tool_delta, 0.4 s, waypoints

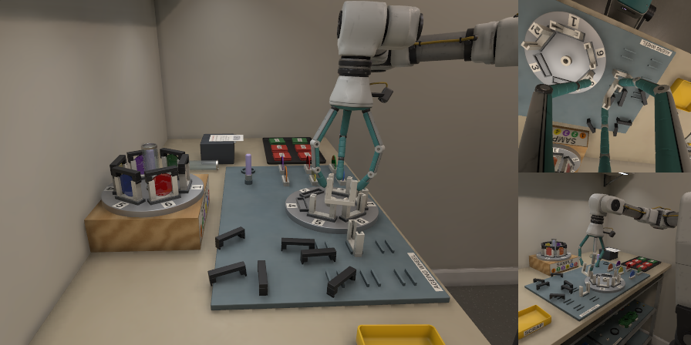R 166 278 657, -5 99 -9, -15 -10 -98, 63, tips 0 -37 200, 33 19 200, -33 20 200. Base. Camera 414, 0 37 93, 100 0 0

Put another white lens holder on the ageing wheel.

R473453494501491576485t500500500i488498498m511497499
